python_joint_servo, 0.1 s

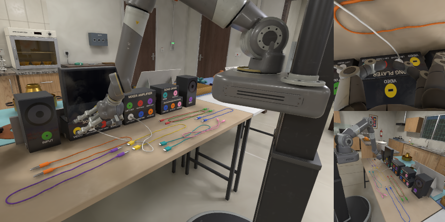R joints -24 54 -2 109 63 -26 -95, 663 153 72, 56 -13 -82, 37 92 11, 16, tips 0 -21 158, 30 121 161, 0 19 160, -30 124 158. Torso joints 867. Base. Camera -7 718 437, 47 -82 -32, -86 -51 4
arm.servo_j([-0.422, 0.951, -0.030, 1.906, 1.093, -0.450, -1.664])
arm.gripper.move(0.016)
arm.move_thumb(0.000, -0.021, 0.158)
arm.move_index(0.030, 0.121, 0.161)
arm.move_middle(0.000, 0.019, 0.160)
arm.move_ring(-0.030, 0.124, 0.158)
torso.move(0.867)
base.move(0.000, 0.000, 0.000)

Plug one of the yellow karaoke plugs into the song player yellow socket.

arm.servo_j([-0.525, 0.935, -0.089, 1.955, 1.317, -0.523, -1.618])
arm.move_index(0.030, 0.124, 0.158)
arm.move_ring(-0.030, 0.125, 0.157)
base.move(0.000, 0.000, -0.001)
